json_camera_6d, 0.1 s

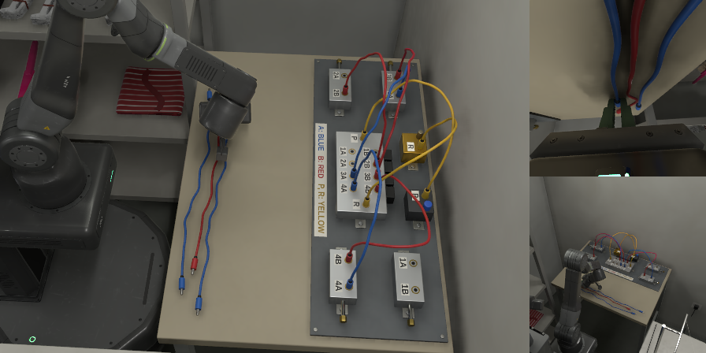R -87 -157 1492, -1 -17 99, -100 2 -1, 9. Base. Camera 1948, 0 -57 -82
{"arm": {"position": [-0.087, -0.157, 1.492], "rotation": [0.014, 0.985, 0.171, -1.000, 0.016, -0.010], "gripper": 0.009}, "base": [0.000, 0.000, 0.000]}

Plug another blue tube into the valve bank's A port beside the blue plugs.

{"arm": {"position": [-0.087, -0.161, 1.486], "rotation": [0.019, 0.985, 0.171, -1.000, 0.022, -0.016], "gripper": 0.000}, "base": [0.000, 0.000, 0.000]}
